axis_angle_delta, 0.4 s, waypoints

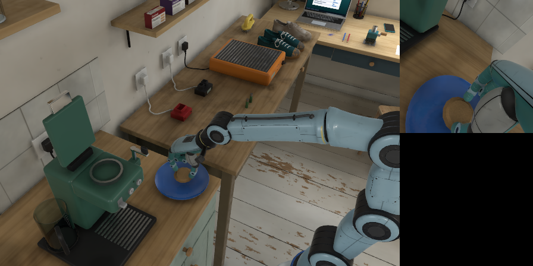R 603 390 63, 0 0 -100, 71 70 0, 26, tips 18 26 148, 18 87 149, 7 53 77, -12 49 69, -26 49 62. Camera -158 582 930, 71 -23 -66, -29 -96 2

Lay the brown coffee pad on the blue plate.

position: 0.4 0.3 -2.8; gripper: 1.1; thumb: 0.1 0.9 -0.2; index: 0.1 -0.8 -0.1; middle: 0.0 0.0 0.0; ring: 0.0 0.0 0.0; little: 0.0 0.0 0.0
